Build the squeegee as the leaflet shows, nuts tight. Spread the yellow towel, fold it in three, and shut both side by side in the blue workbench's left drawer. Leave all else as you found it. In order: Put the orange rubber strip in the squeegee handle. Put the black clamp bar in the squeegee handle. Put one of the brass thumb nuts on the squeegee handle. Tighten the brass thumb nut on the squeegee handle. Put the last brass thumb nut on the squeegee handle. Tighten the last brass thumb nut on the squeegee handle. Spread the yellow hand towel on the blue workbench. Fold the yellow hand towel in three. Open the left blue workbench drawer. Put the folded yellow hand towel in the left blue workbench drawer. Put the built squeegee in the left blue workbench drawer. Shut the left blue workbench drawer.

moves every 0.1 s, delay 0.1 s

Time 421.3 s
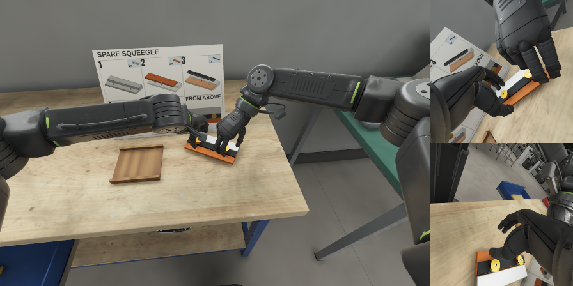C549 R508607335498600498419497442042t513512604i520567605m505566605r492534556l482533550e582550304 L485607345501600502462503408042t512488605i520433605m505433605r492466556l482468550e406556290 E495549

R494519530e468512512 L493519530
R496520522 L496520522
R498520516 L497520516
R499515509 L499515509
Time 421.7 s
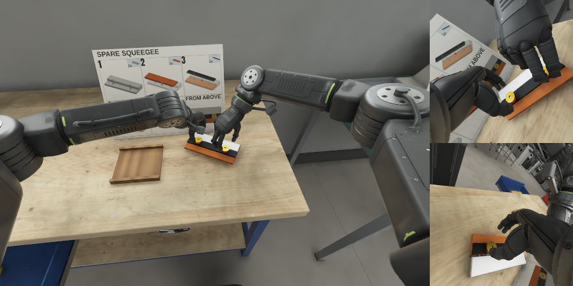C549 R506614345498600498419497442042t513512604i520567605m505566605r492534556l482533550e573554307 L483614354501600502463502407042t512488605i520433605m505433605r492466556l482468550e409559291 E495549

hold
L500502501
hold
hold
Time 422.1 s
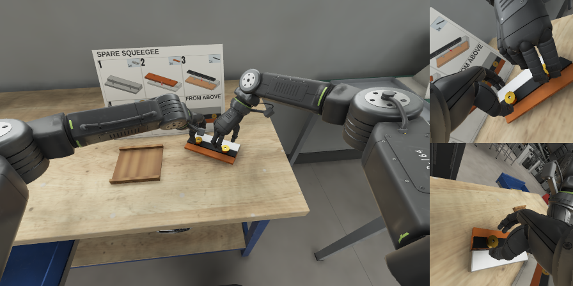C549 R506617347498600498419497442042t513512604i520567605m505566605r492534556l482533550e570556308 L482617356501600502463503407042t512488605i520433605m505433605r492466556l482468550e411561292 E495549

R500504500 L500505499e502499501
R500509500 L500511500
R500513500 L500514500
R500513500 L500514500
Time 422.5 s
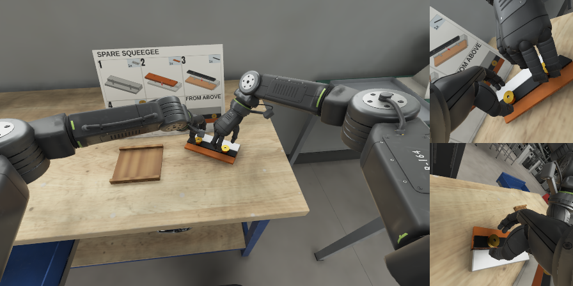C549 R506619347498600498419497442042t513512604i520567605m505566605r492534556l482533550e569557308 L482619357501600502463503407042t512488605i520433605m505433605r492466556l482468550e411561292 E495549

R500512500 L500513500
R500511499 L500511499
R501508499 L500507499
hold
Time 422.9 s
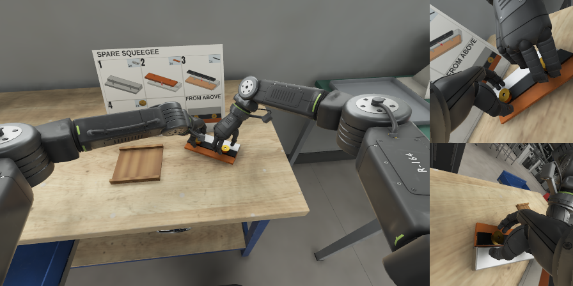C549 R506623348498600498419497442042t513512604i520567605m505566605r492534556l482533550e568560308 L482623357501600502463503407042t512488605i520433605m505433605r492466556l482468550e412564292 E495549

hold
R500499498
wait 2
Rt500505500i500495500m500496500 Lt500495500i500505500m500505500
hold
